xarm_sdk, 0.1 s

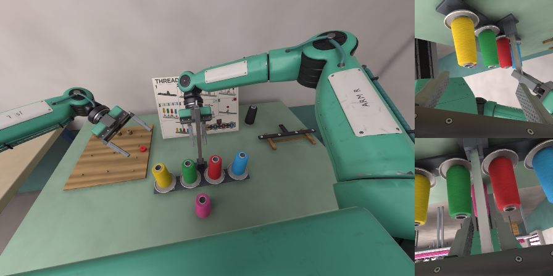R 456 -34 939, -73 -2 -69, 2 -100 0, 32. L 481 175 958, -47 -72 -51, 68 -66 31, 100. Base. Camera 134 -11 1318, 66 -11 -74, -16 -99 0
right.set_servo_cartesian([456.3, -34.2, 939.0, 179.8, 46.7, 1.2])
right.set_gripper_position(245)
left.set_servo_cartesian([480.8, 175.3, 957.8, 148.7, 53.3, 20.0])
left.set_gripper_position(770)
base.move(0.0, 0.0, 0.0)

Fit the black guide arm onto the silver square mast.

right.set_servo_cartesian([462.1, -34.5, 943.3, 179.7, 46.7, 1.4])
left.set_servo_cartesian([483.3, 176.4, 955.5, 150.2, 52.5, 21.5])
